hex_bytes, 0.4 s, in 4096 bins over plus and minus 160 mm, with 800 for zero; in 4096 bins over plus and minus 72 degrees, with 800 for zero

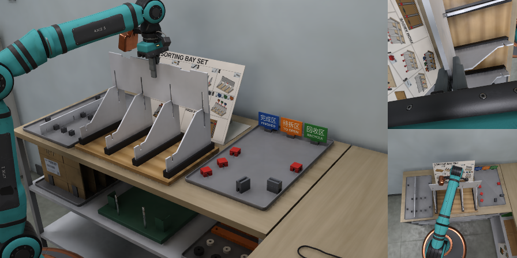R -165 555 1591, 0 100 0, -62 0 -79, 4. Base. Camera 827, -2 44 90, 100 5 0

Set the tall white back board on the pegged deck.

7FC7FF920800800800FFF800800800
